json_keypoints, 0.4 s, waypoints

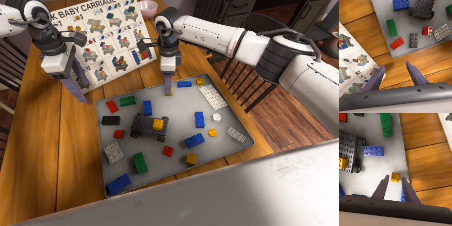R 572 -121 807, 0 0 -100, 97 -26 0, 44. L 583 196 862, 0 0 -100, -100 9 0, 74. Base. Head -14 57. Camera 138 -17 1290, 53 -13 -84, -24 -97 0
{"right": {"points": [572.4, -121.4, 927.4, 540.9, -112.8, 807.5, 603.0, -129.2, 807.2]}, "left": {"points": [583.3, 196.4, 981.8, 536.5, 200.5, 861.8, 629.9, 191.7, 861.7]}, "base": [0.0, 0.0, 0.000], "head": [-0.245, 0.994]}

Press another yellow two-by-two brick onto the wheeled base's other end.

{"right": {"points": [571.8, -122.2, 915.3, 540.7, -113.1, 795.4, 602.5, -130.6, 795.2]}, "left": {"points": [583.4, 196.4, 981.6, 536.5, 200.5, 861.7, 629.9, 191.7, 861.6]}, "base": [-0.1, 0.0, 0.000]}
